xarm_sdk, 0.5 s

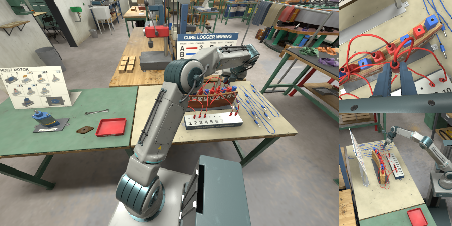R -250 -635 268, 5 -49 -87, -100 5 -8, 12. Base. Head -77 47. Camera -59 72 681, 15 -66 -73, -97 -22 0
arm.set_servo_cartesian([-250.4, -635.0, 268.0, -174.5, -29.2, -95.7])
arm.set_gripper_position(93)
base.move(0.0, 0.0, 0.0)
head.move(-77.0, 47.0)

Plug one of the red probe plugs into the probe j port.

arm.set_servo_cartesian([-313.5, -711.8, 244.5, -178.7, -44.0, -88.7])
arm.set_gripper_position(0)
